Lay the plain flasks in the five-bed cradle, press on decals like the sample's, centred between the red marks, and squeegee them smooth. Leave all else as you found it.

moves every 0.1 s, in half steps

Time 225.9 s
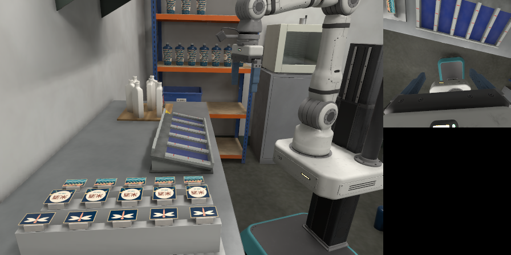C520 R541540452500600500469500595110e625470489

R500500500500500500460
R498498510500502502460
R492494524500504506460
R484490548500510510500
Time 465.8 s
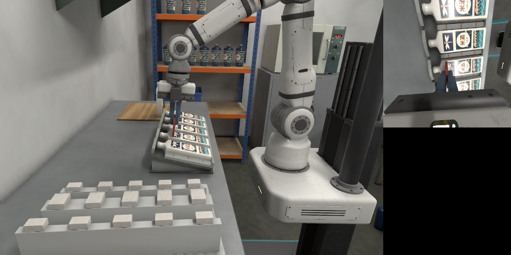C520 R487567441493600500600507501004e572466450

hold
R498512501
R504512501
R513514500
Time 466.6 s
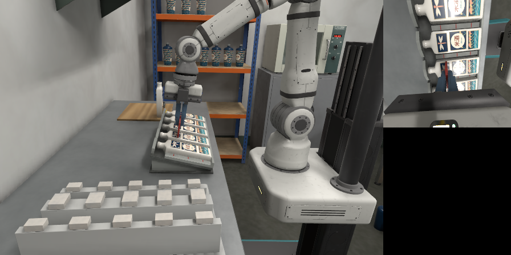C520 R492568441490599500599510501004e577465451

R540520500
R540520502
R538520500
R542520501
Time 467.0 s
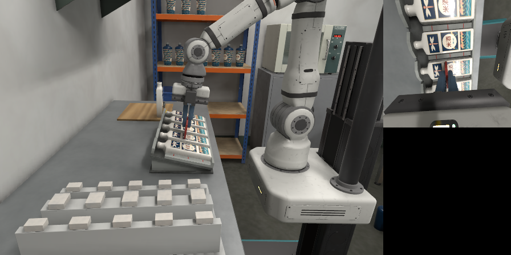C520 R498570441489599500599511501004e582465451

R544522500
R542520501
R539520502
R542520501
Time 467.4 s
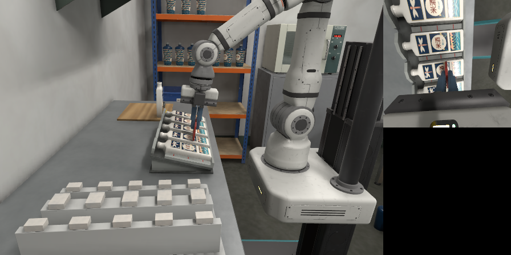C520 R504571442489599500599511501004e588465452

R542520501
R540520502
R536518501
R542520501
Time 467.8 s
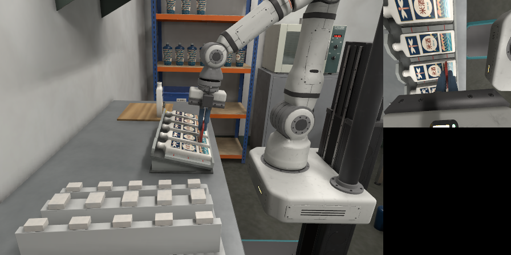C520 R510573442490599500599510501004e594465453

R538520500
R530518501
R523516501
hold
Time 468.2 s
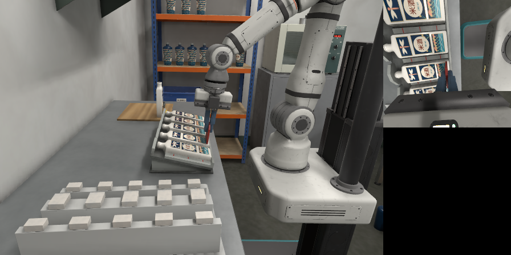C520 R514574442490600500600510501004e597466453

hold
R504494499501500497500
R506488494501500496500
R490480476
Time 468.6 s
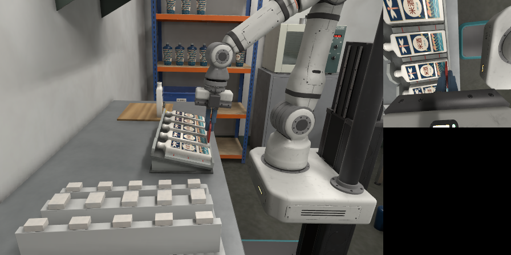C520 R515572440493600500600507501004e597466454

R471480457
R453484439500498500500
R446490429
R449496432
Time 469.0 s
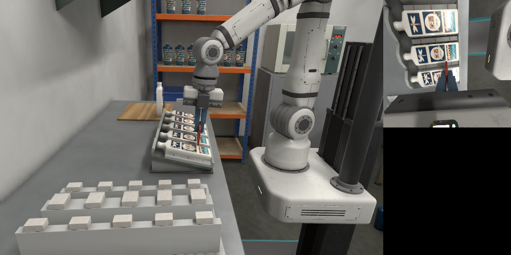C520 R505569427493600500600507502004e587465452

R458502446
R474508471
R488514489
R497510499
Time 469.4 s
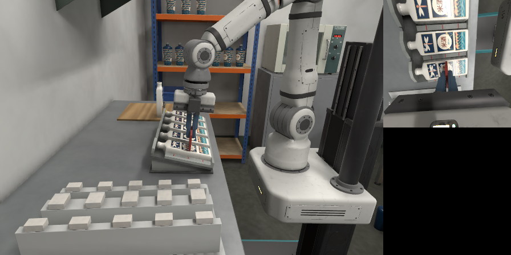C520 R500570422493600500600507502004e579465449

R497500499
R485488500
R471476501
R451474499
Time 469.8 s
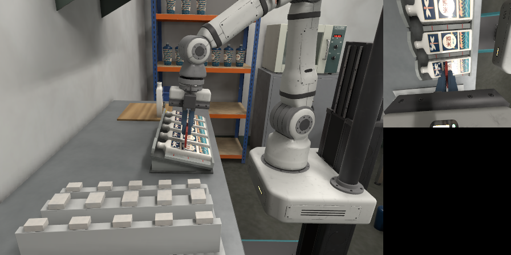C520 R496567422492600500600508502004e578465449

R439484499
R451498499
R477506501
R494504500
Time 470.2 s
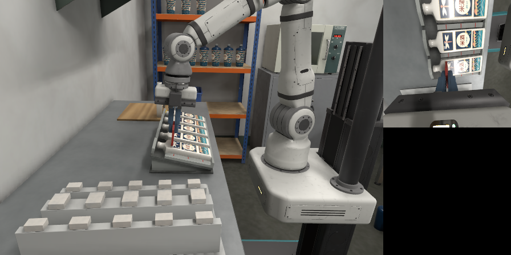C520 R487567422493600500600507502004e570466447

hold
hold
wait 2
R500504500
R499508503
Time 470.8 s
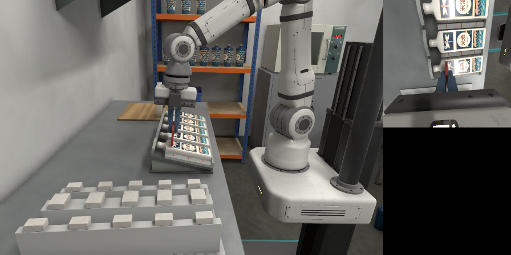C520 R487567422492600500600508502004e570466447

R497510503
R498510501
R498512501
hold
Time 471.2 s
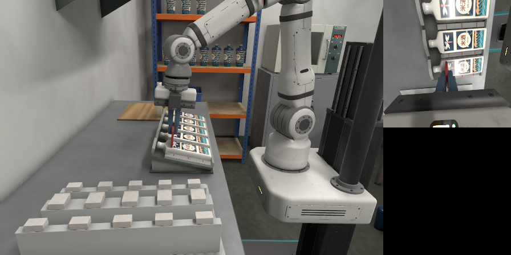C520 R487568422492600500600508502004e569466446

R504512501
R513514500
R523516501501500497500
R534518502
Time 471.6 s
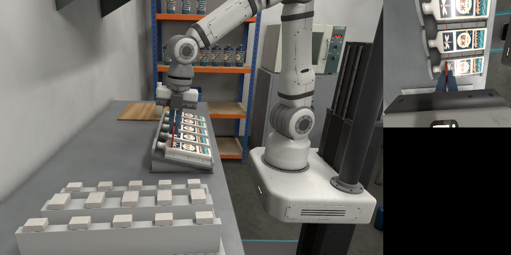C520 R488568422489599500599511502004e572466447

R542520501
R540520502
R539520502
R539520502
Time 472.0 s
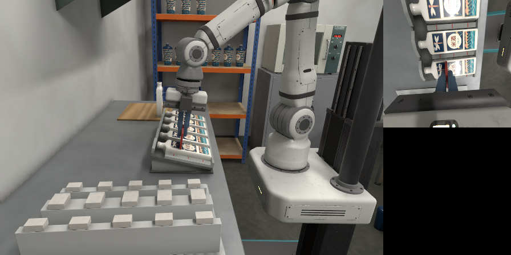C520 R494569422490599500599510501004e576466448

R540518500
R542520501
R538520500
R539520502
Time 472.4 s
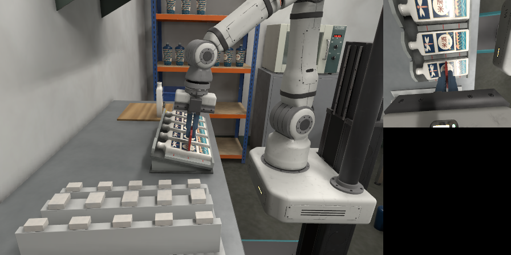C520 R500570422490599500599510501004e581465450

R540520502
R540520502
R540520502
R538518500
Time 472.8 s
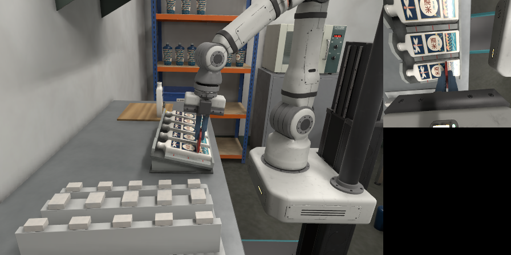C520 R507572422490600500600510501004e585465452

R538518500
R540520502
R536518501
R528516502
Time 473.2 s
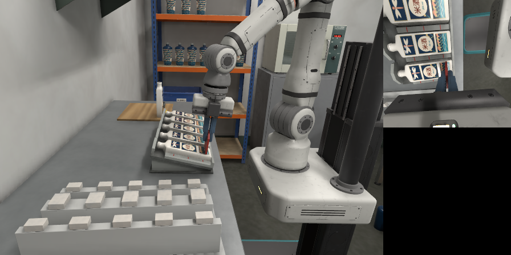C520 R513573422490599500599510501004e590465454

R521516501
R513514502
hold
hold
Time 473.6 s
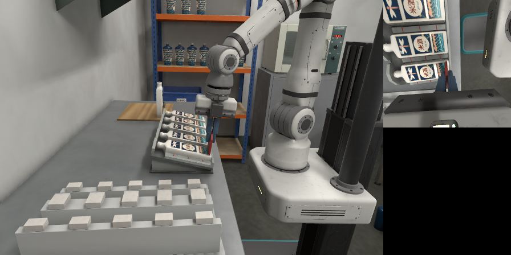C520 R514574422491600500600509502004e590465454

R504494501501500497500
R503486501501500496500
R475476500
R445472499
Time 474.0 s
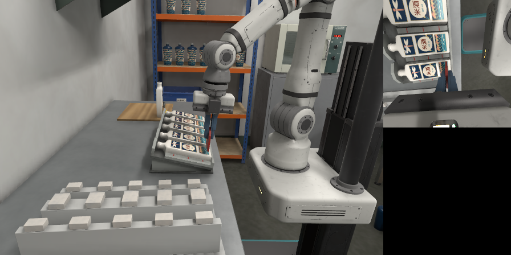C520 R511570422493600500600507502004e590465454

R417474497
R405478497
R405486497
R417492497
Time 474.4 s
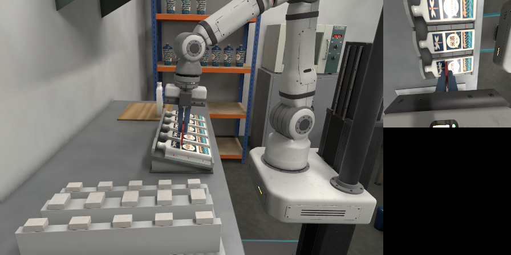C520 R492566422493600500600507502004e576466448

R449502498
R477508499
R494506500500500500500
hold
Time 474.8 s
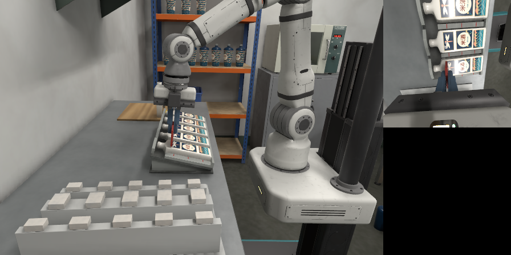C520 R487567421493600500600507501004e569466446

hold
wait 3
R499504503
R497508503
R497510503
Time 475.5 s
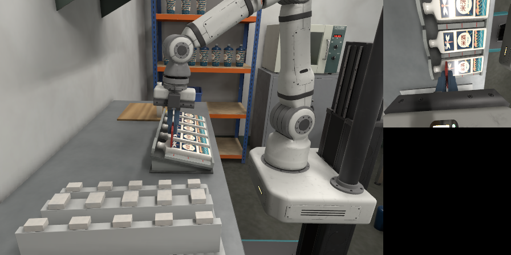C520 R486568422493600500600507501004e568467446

R498510501501502502500
R498512501
R498512501500500500500
hold
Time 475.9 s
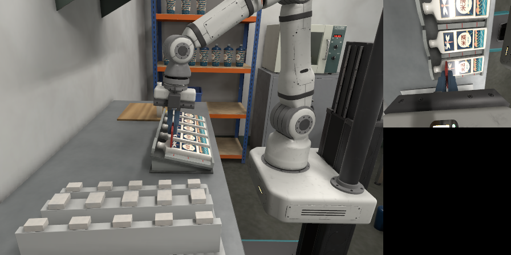C520 R487568422493600500600507501004e569467446

R498510501
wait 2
R503512501
R509512501
R515514501
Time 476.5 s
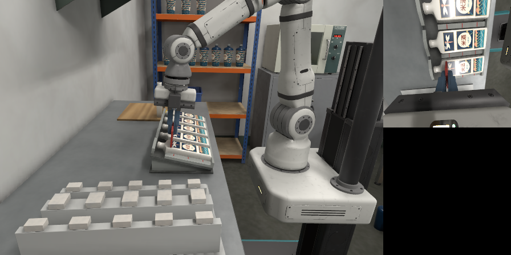C520 R487568422491600500600509501004e570466447

R523516501
R530518501
R534518502
R532518502
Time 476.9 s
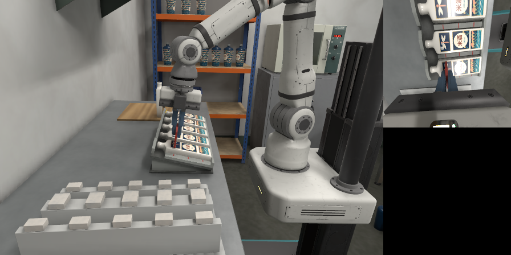C520 R490568422490599500599510501004e573466447

R530518501
R526518502
R521516501
R515514501
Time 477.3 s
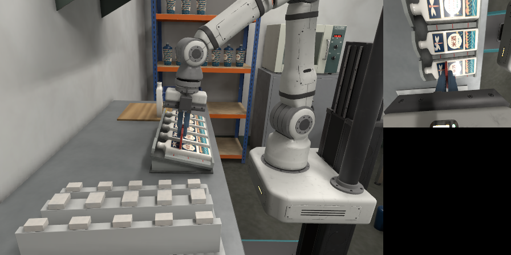C520 R493569422490600500599510501004e576466448

hold
hold
hold
R506496500499500498500
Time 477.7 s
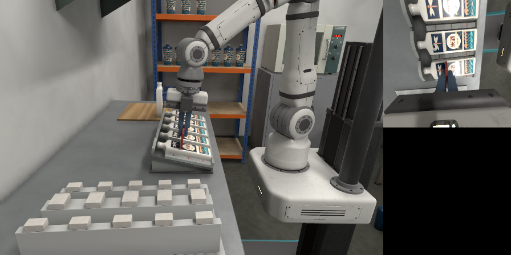C520 R494569422490600500600510501004e576466448

R509492503501500496500
R500484519501500496500
R487480538
R475480559
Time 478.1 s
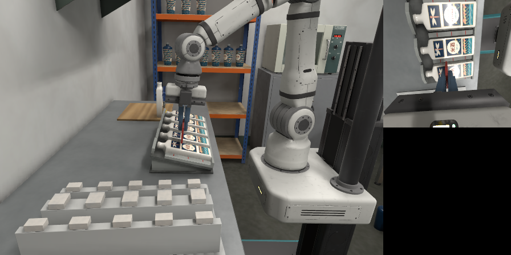C520 R493566428493600500600507501004e577466449

R466488572
R465500568
R471506553
R483508531
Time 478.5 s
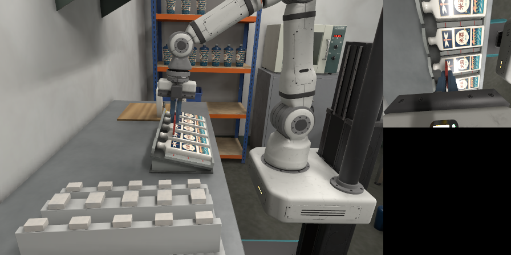C520 R487566441493600500600507501004e574466450

R494510513
R499506503
hold
hold
R499502498
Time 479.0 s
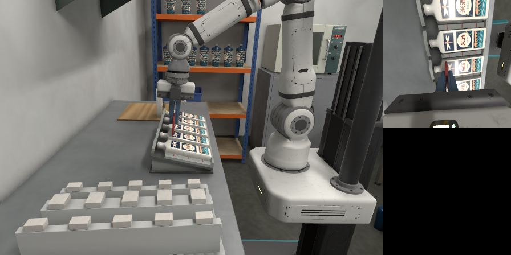C520 R487567441493600500600507501004e572466450

R499506498
R498510501
R498510501
R498512501
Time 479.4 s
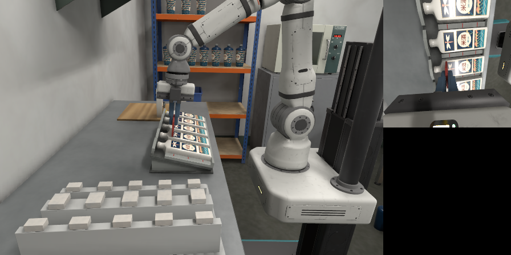C520 R486568441493600500600507501004e571466450

hold
hold
R498510501
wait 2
R500510500
R504512501
R513514500
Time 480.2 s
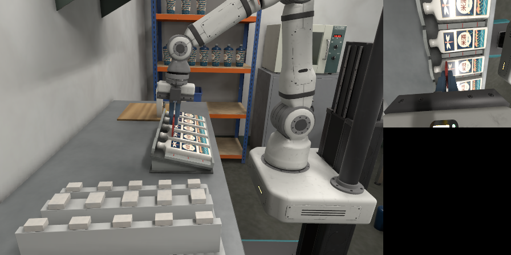C520 R486568441492600500600508501004e572466450

R519514500
R528516502
R532518502
R532520502
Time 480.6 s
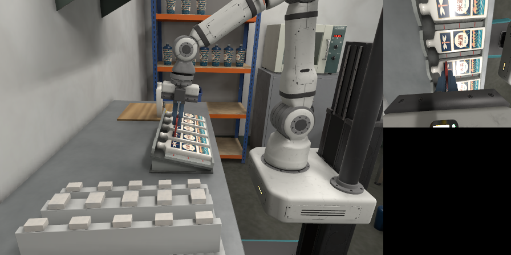C520 R489568441489599500599511501004e576466450

R530518501
R530518501
R527518500
R519516500
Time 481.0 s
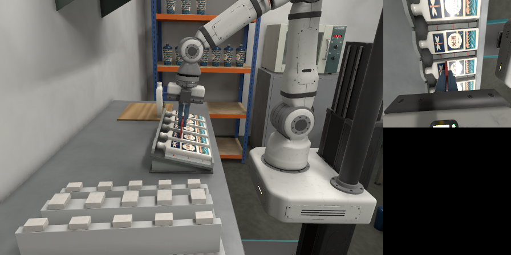C520 R493569441490599500599510501004e579465451

R513514500500500494500
hold
hold
R511504503
R513494508
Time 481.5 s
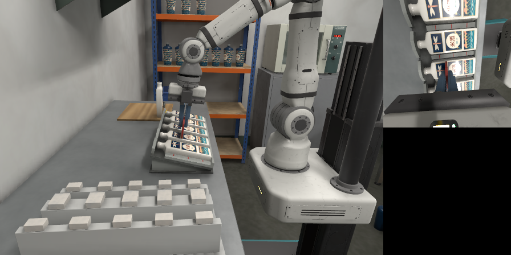C520 R495570442491600500600509501004e580465451

R515476527
R522462550499500498500
R537460576
R543464595
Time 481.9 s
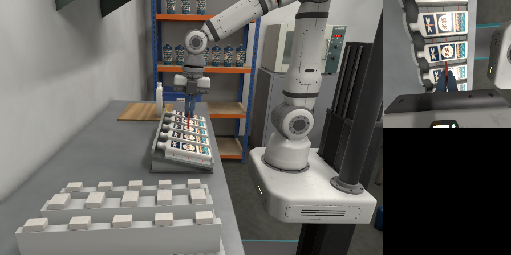C520 R500563452493600499600507501004e587465452

R537472608501500497500
R522478613
R500488618
R484496621
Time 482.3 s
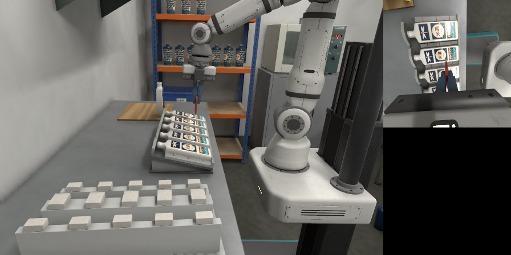C520 R505558475494600499600506501004e590465450

R474500622501500497500
R472502622
R472502622
R470502623504500499500
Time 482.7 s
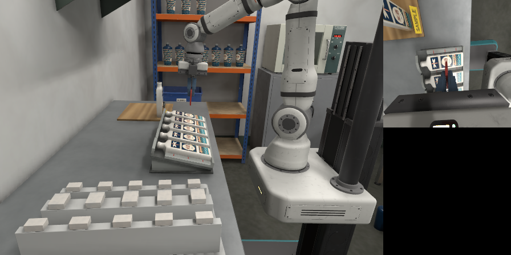C520 R500558501495600498600505501004e576466457

R470502623503500497500
R470502623
R470502623
R470502623
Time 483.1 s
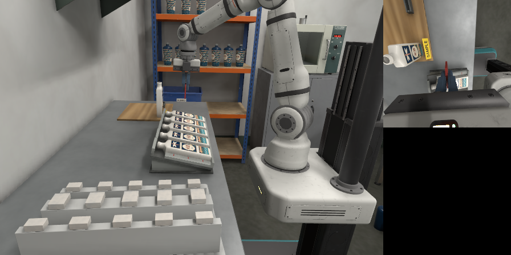C520 R495558524497600499600503501004e562470471

R470502621502500499500
R470504621
R468506615501500497500
R461508607
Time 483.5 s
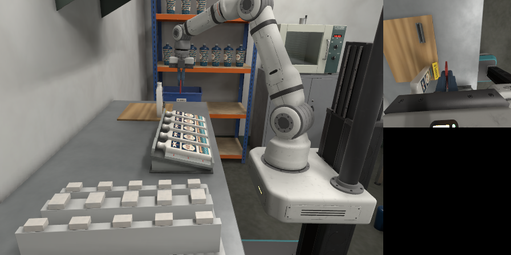C520 R488558553498600499600502501004e550478487

R448514592
R439520577
R430526564502500499500
R428530557
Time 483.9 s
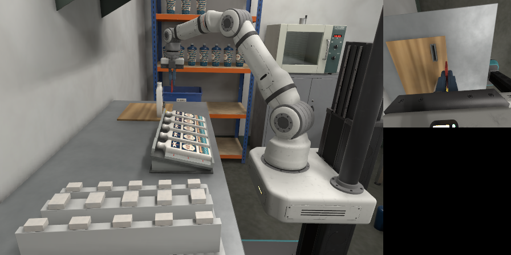C520 R475562570499600500600501501004e538493502

R438536547
R453542536500500500500
R473546519
R488548508
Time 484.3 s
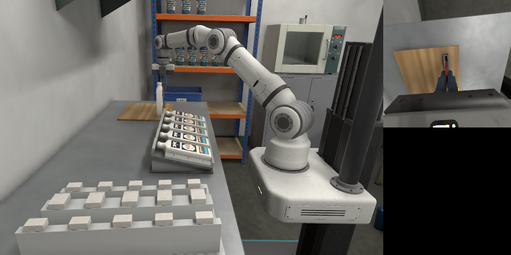C520 R465569578499600499600501501004e528507511

R497538503
R500528500
hold
R500502500
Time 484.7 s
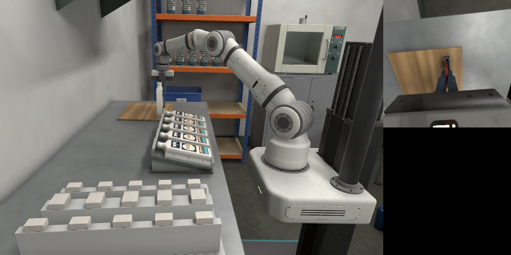C520 R464577579499600500600501501004e528509511

hold
hold
R502502499
R502506499
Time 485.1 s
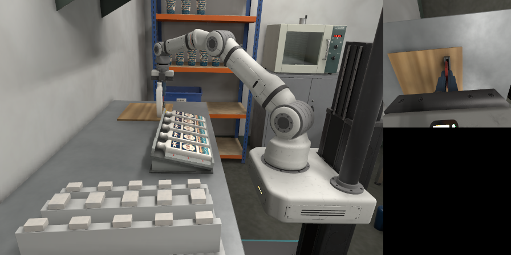C520 R464577579499600500600501501004e528509511

R503512501499500498500
R503516501
R500518500
R500518500
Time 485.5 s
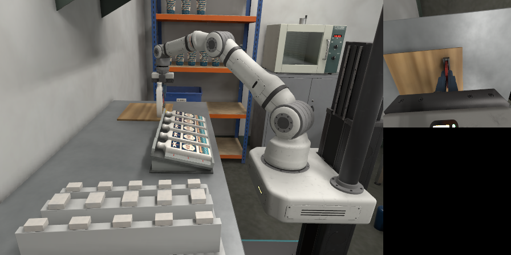C520 R465580579500600499600500501004e527510512

R500516500
R500510500
R500504500
hold
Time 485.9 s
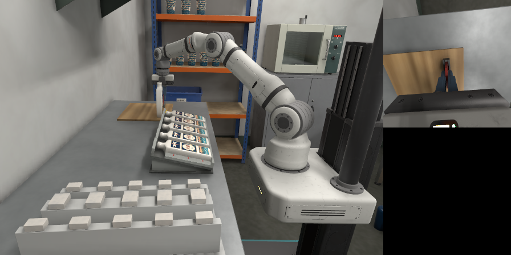C520 R465583579500600499600500501004e527510512

hold
hold
R502500499500500500520
hold
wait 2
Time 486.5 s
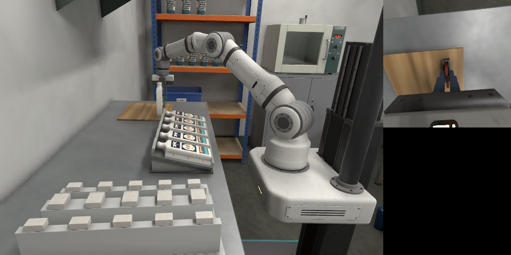C520 R465583579500600499600500501015e527510512

hold
hold
R500494500
R500484500
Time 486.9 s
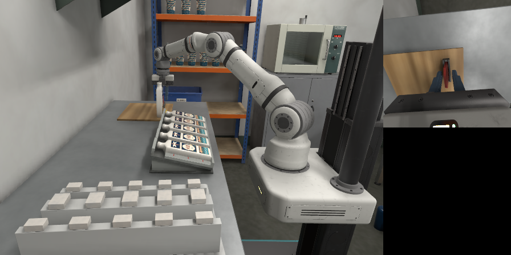C520 R465583579500600499600500501024e527510512

R501470497
R504454494
R514438485500500500520
R529428472
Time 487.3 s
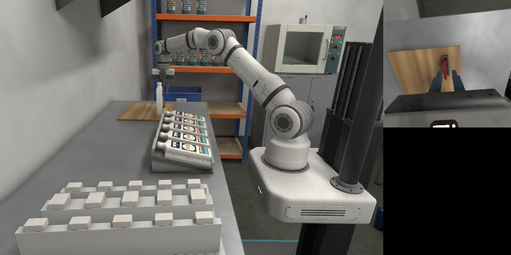C520 R466574577500600499600500501024e529506510

R543422457
R552418445
R552418445500500500500
R544422454
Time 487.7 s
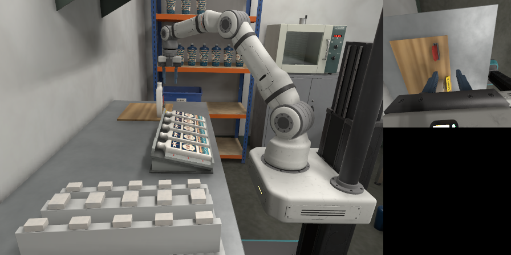C520 R476556567499600500600501501044e539490499

R528434470
R514452485
R504472494
hold
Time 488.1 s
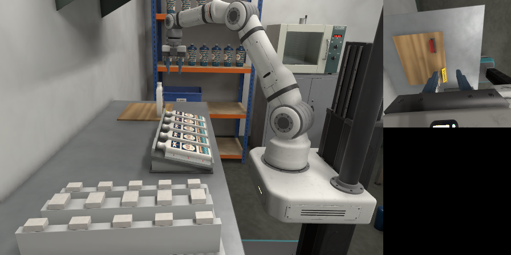C520 R480546562499600500600501501044e543485495

R500498500
hold
hold
hold
